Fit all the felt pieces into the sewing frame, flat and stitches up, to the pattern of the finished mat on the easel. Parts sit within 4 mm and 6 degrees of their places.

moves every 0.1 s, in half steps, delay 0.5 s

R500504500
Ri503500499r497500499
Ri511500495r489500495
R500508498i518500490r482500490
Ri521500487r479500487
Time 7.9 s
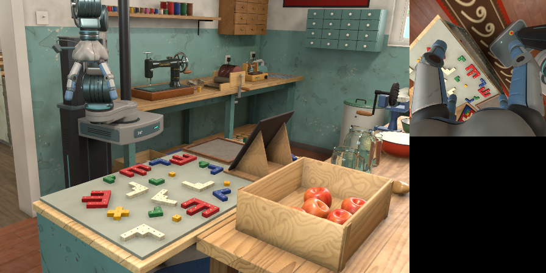C516 R415553566500600500551500586160t500407658i593500658m500593658r407500658e401498635

hold
Ri513500491r487500491
Ri508500494r492500494
Ri507500494r493500494
hold
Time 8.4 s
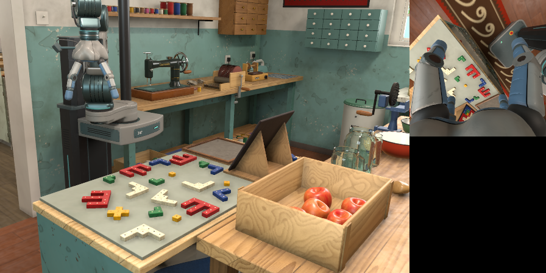C516 R415553566500600500551500586160t500407658i602500654m500593658r398500654e401498635

R500500500
R500486500e500482500
R500468498e500464500
R500456498e500452500
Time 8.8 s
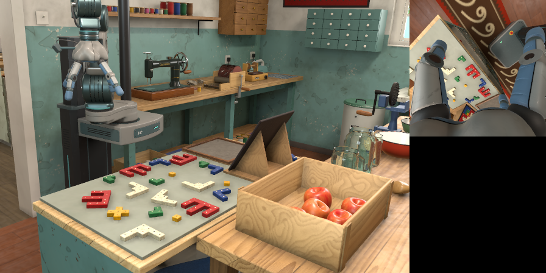C516 R415553566500600500551500586160t500407658i620500642m500593658r380500642e401498635

R500452500e502454500
R500454500e502454500
R500466498e498454498
R500484498e496470497
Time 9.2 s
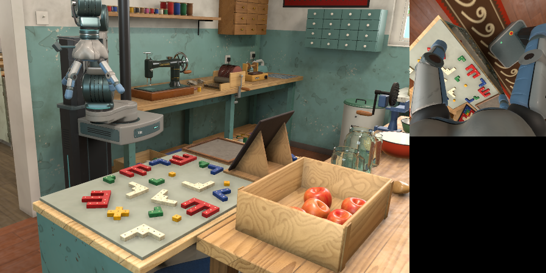C516 R415551566500600500551500586160t500407658i623500639m500593658r377500639e402497635

hold
hold
hold
hold
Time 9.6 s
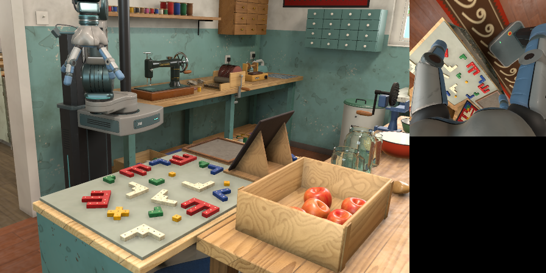C516 R415541566500600500551500586160t500407658i624500639m500593658r376500639e402486635

hold
B500500495
B500500483
B500500466
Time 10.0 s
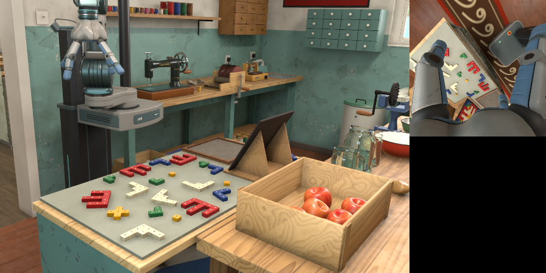C516 R415538566500600500551500586160t500407658i624500639m500593658r376500639e401482635

B500500450
R496506499 B500500439
B500500433
B500500432
B500500434
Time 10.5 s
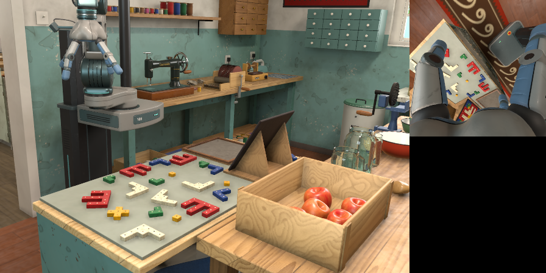C516 R413538566500600500553500585160t500407658i624500639m500593658r376500639e400483635

B500500442
R526504503 B500500453
B500500468
R507512497 B500500484
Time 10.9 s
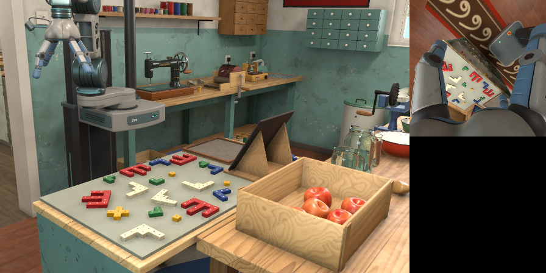C516 R392538565500600500566500575160t500407658i624500639m500593658r376500639e392482636

R500516500 B505500503
R506518501 B517500523
R517518497 B532501542
R516516493 B542502555
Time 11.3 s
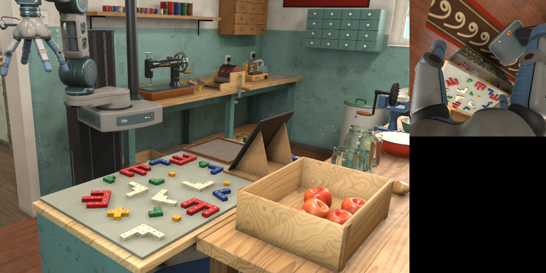C516 R370537569501600500579500562160t500407658i624500639m500593658r376500639e384482639

B547503561
R470506496 B543502555
R492500499 B535502542
R507494503 B522501526
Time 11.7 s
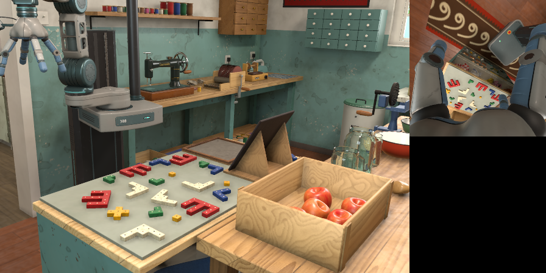C516 R371538568501600500579499561160t500407658i624500639m500593658r376500639e386482637

R495498503
hold
hold
hold
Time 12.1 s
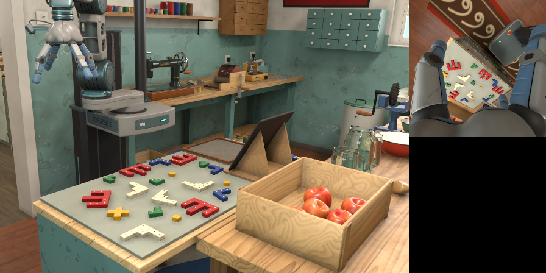C516 R405539549501600500567499574160t500407658i624500639m500593658r376500639e405482620

hold
hold
hold
hold
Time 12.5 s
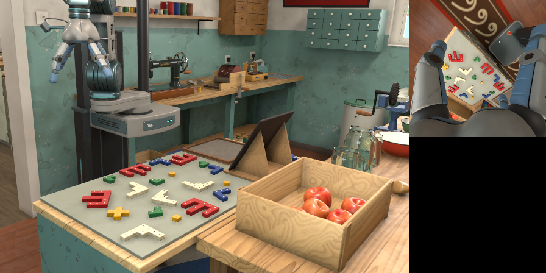C516 R414538545500600500564500577160t500407658i624500639m500593658r376500639e412483616

hold
R509512485500506500500t500503500m500497500
R520520469500512500500t500512500m500488500
R531534455500518500500
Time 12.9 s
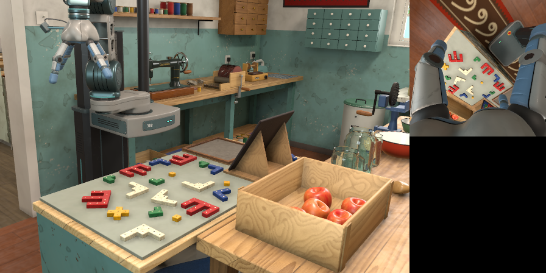C516 R415538545500600500564500577160t500407658i624500639m500593658r376500639e412482616

R539550442500524502500t500511500m500489500
R545564433500528502500t500511499m500490499
R548576428498530502500t500511500m500489500
R546580427498530500500t500511500m500489500
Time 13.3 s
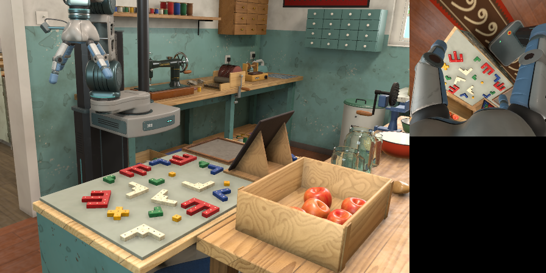C516 R415538544500600500565500576160t500407658i624500639m500593658r376500639e412483615

R544580429498530500500t500512500m500489500
R546582429498528500500t500512500m500489500
R545584431498528502500t500511500m500489500
R543584433498528502500t500512500m500489500
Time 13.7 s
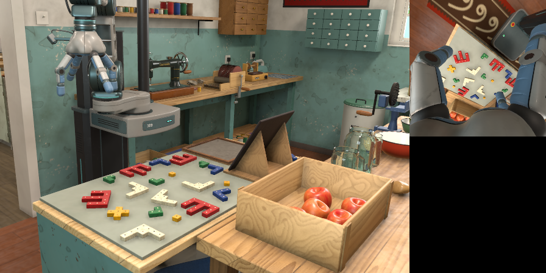C516 R423547533500600501577499564137t500422658i624500639m500579658r376500639e416484604

R543584433498528500500t500512500m500489500
R543586433498528500500t500512500m500488500
R543588435498528500500t500505500m500488500
R540588438496526499500t500505500m500489500
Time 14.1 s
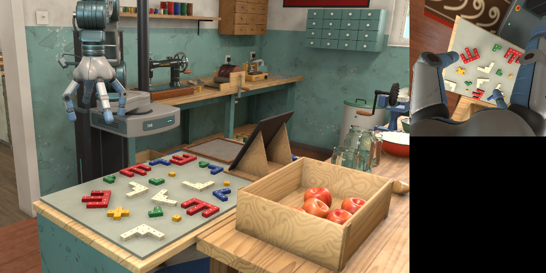C516 R432563518500600501588499547110t500437658i624500639m500566658r376500639e423489588

R534582447496522499500t500504500m500494500
R526570458498516500500t500503499m500497499
R518552471498512500500t500509498i498500502m500488497r502500502
R510536481t500501500i500500499m500499500r500500499
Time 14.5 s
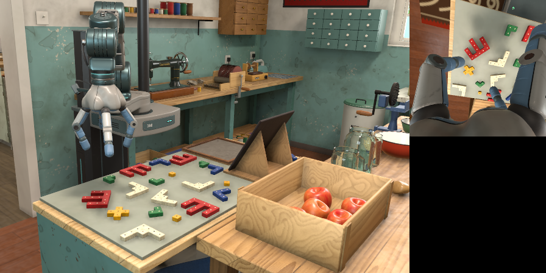C516 R441579504500600501596500528083t500452658i624500639m500553658r376500639e430499573

R503518493498504500500
Rt500496501
hold
Rm500501500
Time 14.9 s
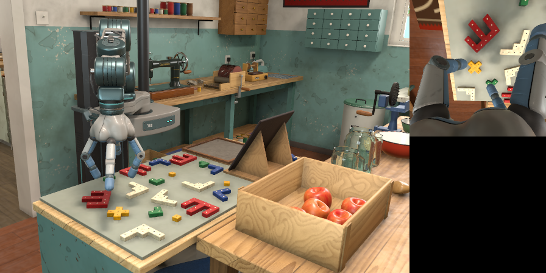C516 R448594493500600501599500512068t500457658i624500639m500544658r376500639e437511561

hold
hold
hold
hold
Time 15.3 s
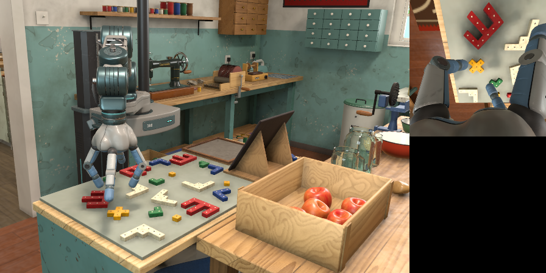C516 R450598491500600500600500509065t500458657i624500638m500542658r376500638e438514559

R500510500
R500512500
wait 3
R501528496
R503554493
R504570489
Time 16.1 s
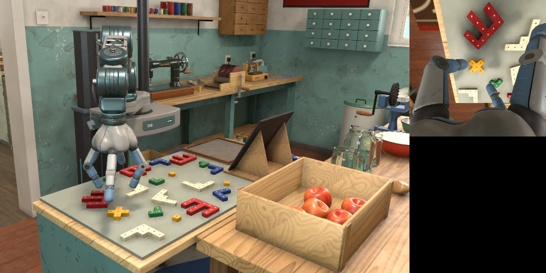C516 R450599491500600500600500509066t500457657i624500638m500543658r376500638e438514559

R506568489e501540484
R503556494
R500542498
R500528500
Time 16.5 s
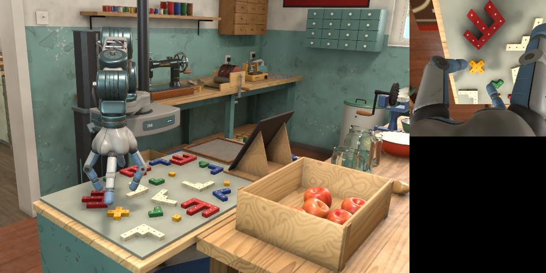C516 R450602490500600500600500509066t500457657i624500638m500543658r376500638e438515558

R502520500
R500512500
hold
hold
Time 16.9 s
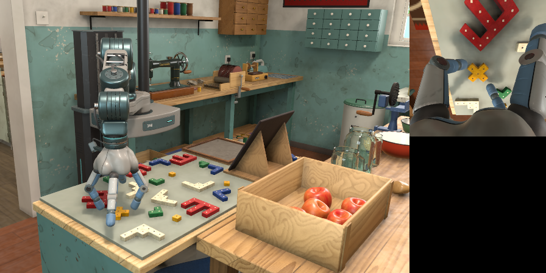C516 R450614489500600501600500509066t500457657i624500638m500543658r376500638e439523555

Rt500505500m500495500
hold
Rt500505500m500495500
Rt500505500m500495500
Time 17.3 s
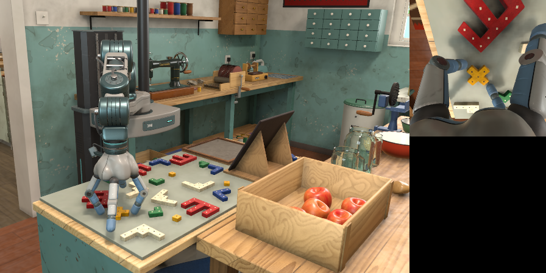C516 R450616489500600500600500509066t500457657i624500638m500543658r376500638e439525554

Rt500505500m500495500
Rt500505500m500495500
Rt500502499m500496498
Rt500505498i497500503m500491497r503500503
Ri493500506m500490496r507500506
R500498500t500507498i493500506m500489497r507500506
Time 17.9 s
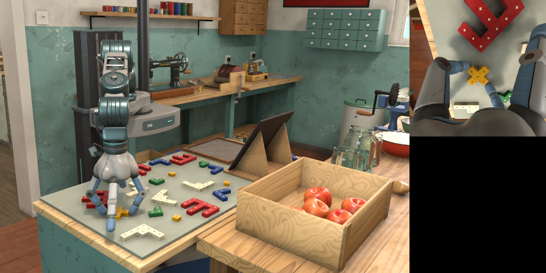C516 R450616489500600500600500509054t500464658i624500638m500537658r376500638e439525554

R500486500t500506498i493500506r507500506
R500472500i493500505m500490497r507500505
R500466500i493500505r507500505
R500476500i493500505r507500505
Ri493500505r507500505
Ri493500504r507500504
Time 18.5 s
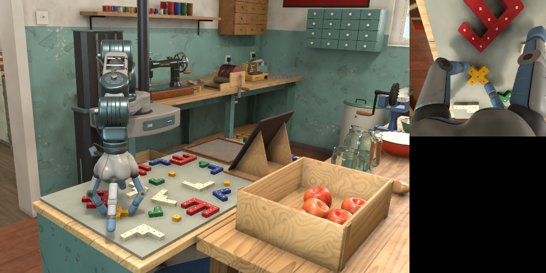C516 R450616489500600500600500509051t500465657i619500643m500535657r381500643e439524554

Ri496500502r504500502
hold
R506502513i497500502r503500502
R518496536500504500500i495500503r505500503
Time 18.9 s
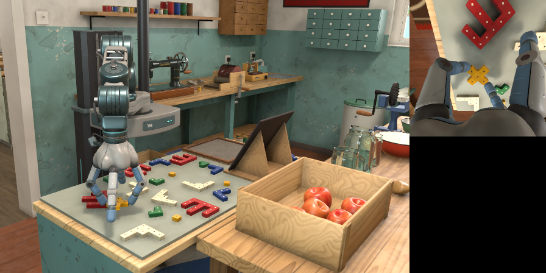C516 R450609489500600500600500509051t500465657i611500649m500535657r389500649e439521556

R533490561500510500500
R543490583500514500500i499500501r501500500
R550492595500514500500
R551494599502516500500i501500499r501500500
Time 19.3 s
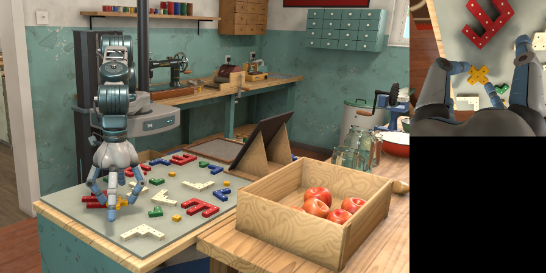C516 R450609489500600500600500509051t500465657i605500652m500535657r395500652e439521556

R552496601502516500500i504500498r503500501
R552498601502516500500
R552500601502514500500i501500499r503500501e512464553
R553504599502514500500i503500498e513470551
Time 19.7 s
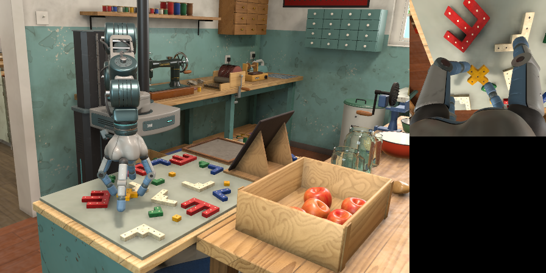C516 R457606500500600500600500503051t500465657i601500655m500535657r399500655e441510563

R551506599502516498500
R553506599502516498500i499500500
R553504599502514500500
R551506599502514500500
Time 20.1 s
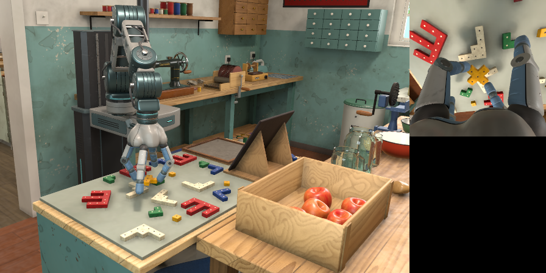C516 R467604521500600499600500491051t500465657i605500653m500535657r401500655e445498576

R553506599502516500500i496500502
R553508599502516500500i495500502
R553508599502514500500
R553508599502514500500i496500502
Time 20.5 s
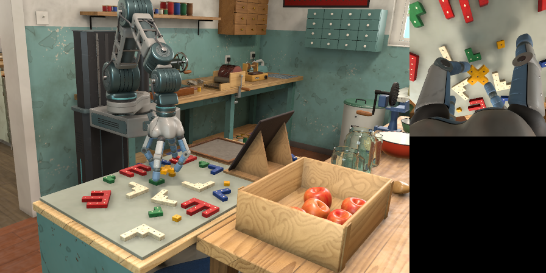C516 R479604541500600499598500480051t500465657i606500652m500535657r403500656e448492587

R551506599502516500500
R551508599502516498500
R551510599500514498500
R551510599500514500500
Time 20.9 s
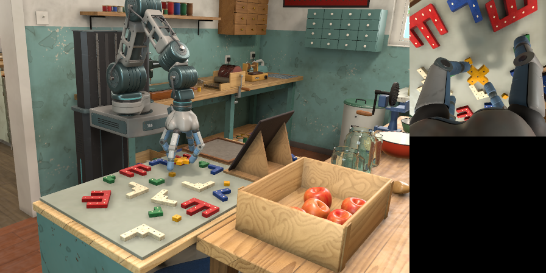C516 R489604562500600499595500469051t500465657i602500654m500535657r403500656e453488597

R553512599502516500500e533502531
R553512599502516500500e537506529
R549516599502516500500
R553518599500514500500
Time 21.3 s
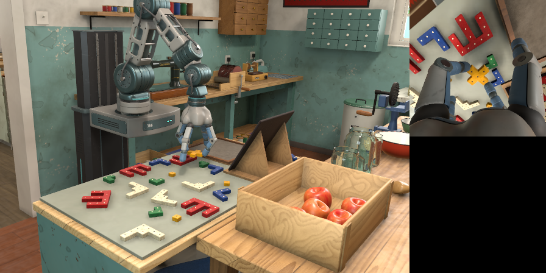C516 R500605583500600500591500458051t500465657i598500656m500535657r403500656e459486606

R550520595500514500500
R543520583500512498500
R533520565502510498500
R524518545502506498500
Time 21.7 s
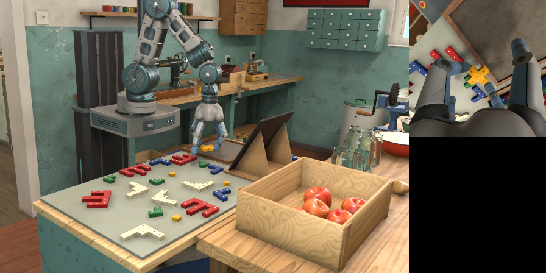C516 R511606603500600500585500448051t500465657i598500656m500535657r403500656e467486613

R514514525
R506510509500502500500
R502506502
hold
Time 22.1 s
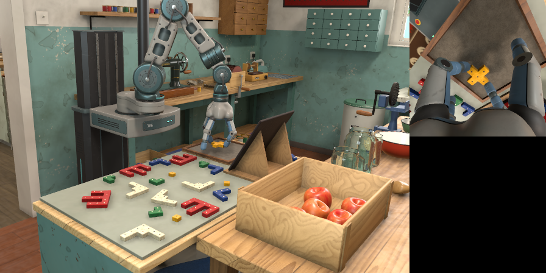C516 R522609623500600499580500439051t500465657i598500656m500535657r403500656e478487622

hold
hold
hold
hold
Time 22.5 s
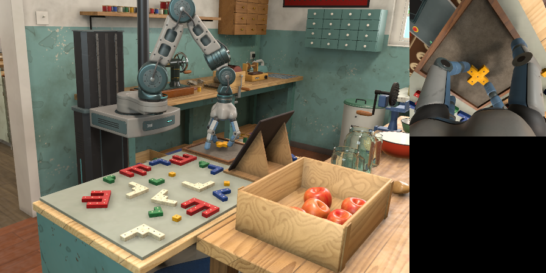C516 R525610629500600500578500437051t500465657i598500656m500535657r403500656e483488625

R500508502
R502512502500502500500
R502518502
R500524500
R498522500
R500518500
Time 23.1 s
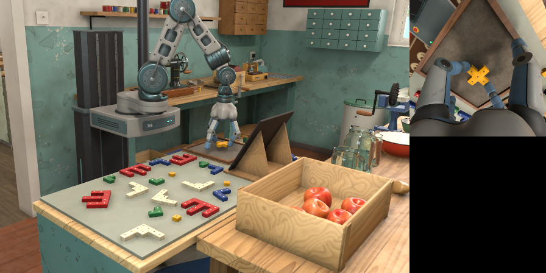C516 R525610629500600500577500437051t500465657i598500656m500535657r403500656e483488625

R500512500
hold
hold
R500506500
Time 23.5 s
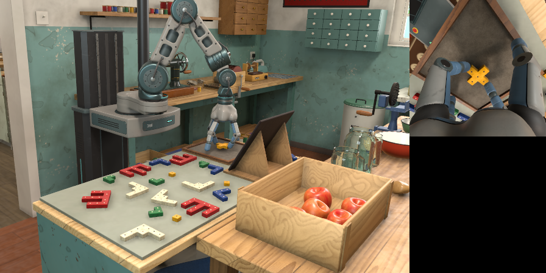C516 R525613630500600500577500436051t500465657i598500656m500535657r403500656e485489626

hold
hold
hold
hold
hold
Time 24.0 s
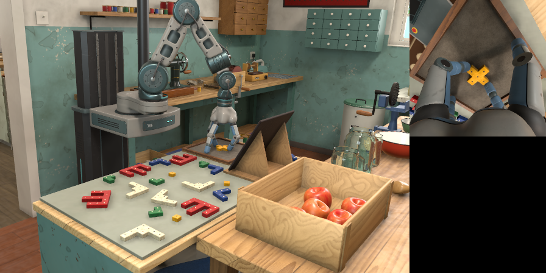C516 R525614630500600500577500436052t500465657i598500656m500536658r403500656e486489626

Rt500504499m500492498
Rt500502499m500497499
Rt500499500m500501500
Rt500497500m500503500
Rt500496500m500504500
hold
Rt500497500i510500495r490500495
Ri515500491r485500492
Ri519500488m500501500r481500488
Ri517500488r483500488
Ri512500490r488500491
Ri508500493
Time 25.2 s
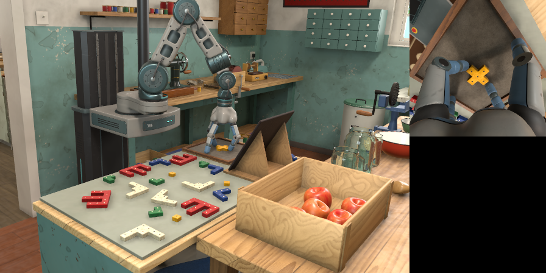C516 R525614630500600500577500436059t500461657i598500656m500539658r403500656e487489626

Rr495500496
hold
hold
R500488500
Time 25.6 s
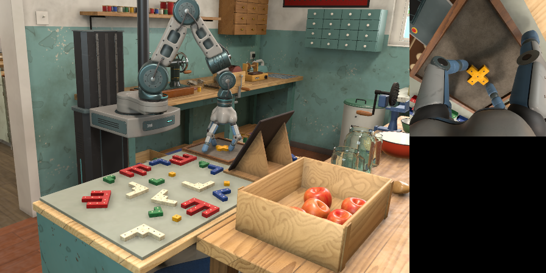C516 R525614630500600500577500436062t500459657i616500645m500540658r385500645e487489626

R499474496t500505500m500495500
R493478472
R484494442m500495500
R481502417m500498500
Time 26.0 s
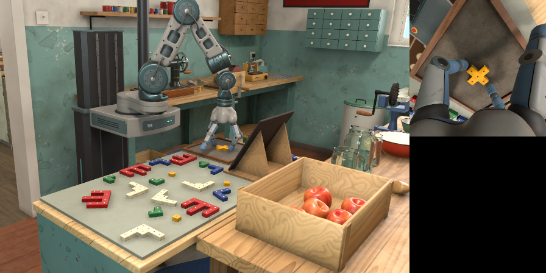C516 R525614630500600500577500436062t500459657i623500639m500541658r376500638e487489626

R478502402t500503499i499500500m500494498r501500501
R479500396t500503500i501500499m500497500r500500499
R481502397i499500500m500495499r501500500
R481502397t500505499i495500504m500492498r504500504
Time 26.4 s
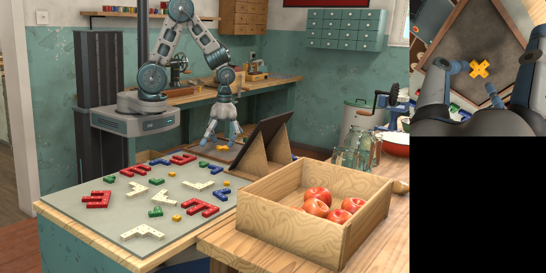C516 R524610626500600500577500436054t500463657i624500639m500537658r376500638e482488624

R479502396t500501500i501500500m500498500r499500500
R474502398t500499501m500503501
R472504397t500498501
R472504399
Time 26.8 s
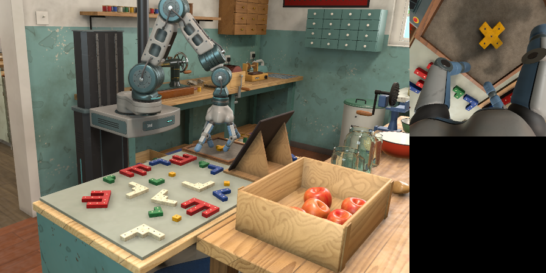C516 R520609606500600500577500436047t500466657i624500638m500533657r377500639e477488615

R470504399
R472506399
R474508398
R476510398500502500500e486526446
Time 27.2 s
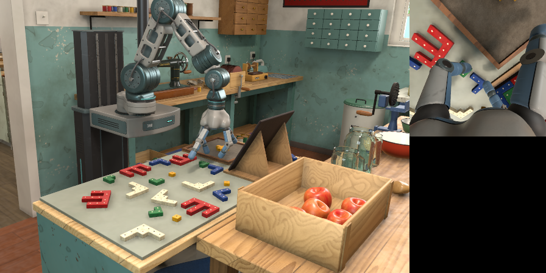C516 R515608584500600500577500436044t500468657i624500638m500531657r376500639e473489606

R478510398
R485512406
R495512420
R503512442
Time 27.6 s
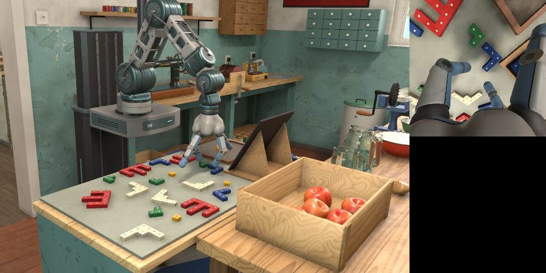C516 R509608563500600501577501436047t500467658i624500638m500533657r376500638e469492596

R503512462
R503510482
hold
hold
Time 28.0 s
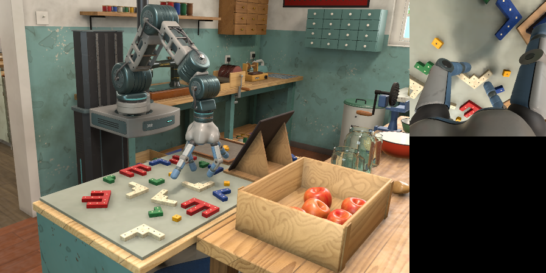C516 R505609543500600501576501436047t500467658i624500638m500533657r376500638e467498584

hold
hold
R501514504498500500500
R500520510
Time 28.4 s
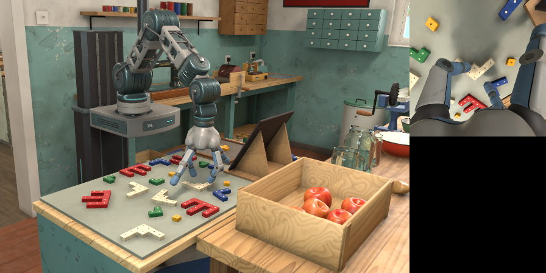C516 R505610536500600501576501436047t500467658i624500638m500533657r376500638e469502579

R499528508
R500532502
R500530500
R500520500
hold
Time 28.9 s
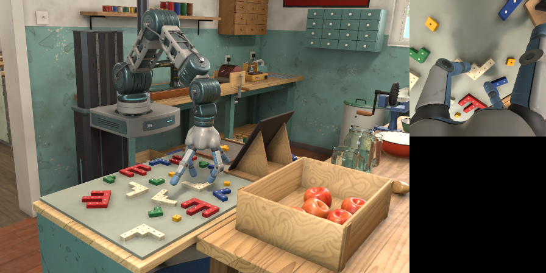C516 R505610536500600500576500436047t500467658i624500638m500533657r376500638e469502580

hold
R500506500t500505500m500495500
hold
Rt500505500m500495500
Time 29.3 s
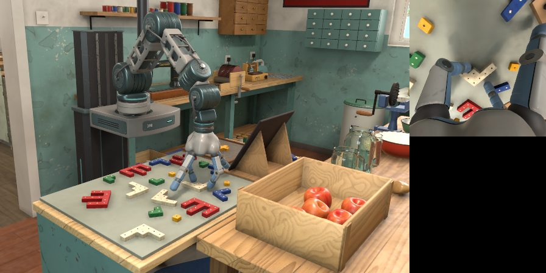C516 R505615537500600500576500436047t500467658i624500638m500533657r376500638e470503579

Rt500505500m500495500
Rt500505500m500495500
Rt500505500m500495500
Rt500502499m500497499
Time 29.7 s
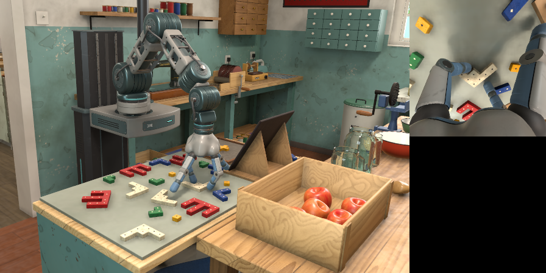C516 R505616537500600500576500436043t500469658i624500638m500531657r376500638e470504578

Rt500505497i497500502m500492496r502500502
R500506500t500506496i493500506m500490495r507500506
R500498500r507500506
R500486502t500506498i493500505m500490496r507500506
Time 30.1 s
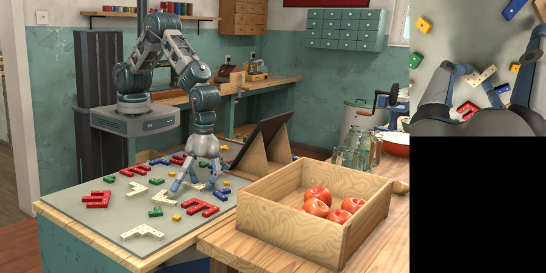C516 R505616537500600500576500436033t500475658i624500638m500527658r376500638e470504578

R500472502i493500505r507500505
R500466500i493500505r507500505
R500478500i493500505r507500505
Ri493500505r507500505
R500504500i493500504r507500505
